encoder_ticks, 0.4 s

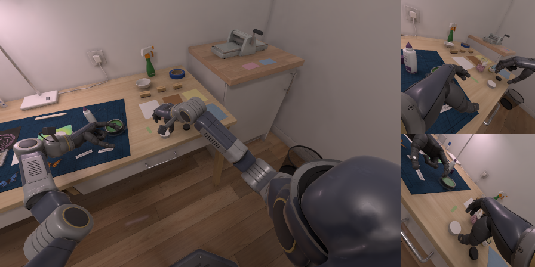R joints 31 44 -48 90 29 -64 2, 628 -131 86, 30 4 -95, 87 38 30, 61, tips 15 9 124, 24 85 125, 6 85 125, -10 40 66, -21 39 60. L joints 0 58 29 35 46 -84 -25, 660 71 82, -26 -81 -52, -92 37 -13, 72, tips 15 -3 125, 24 -90 125, 6 -90 125, -10 -40 66, -21 -39 59. Torso joints 454. Camera 106 -37 566, 61 -32 -72, -46 -89 0
2396,2546,1501,3075,2375,1325,2068,61,15,9,124,24,85,125,6,85,125,-10,40,66,-21,39,60,2042,2705,2381,2449,2570,1088,1762,72,15,-3,125,24,-90,125,6,-90,125,-10,-40,66,-21,-39,59,454

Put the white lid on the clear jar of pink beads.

2379,2567,1504,3037,2391,1310,2070,61,15,8,124,24,85,125,6,85,125,-10,40,66,-21,39,60,2043,2705,2383,2447,2570,1089,1761,72,15,-3,125,24,-90,125,7,-90,125,-10,-40,67,-21,-39,59,454
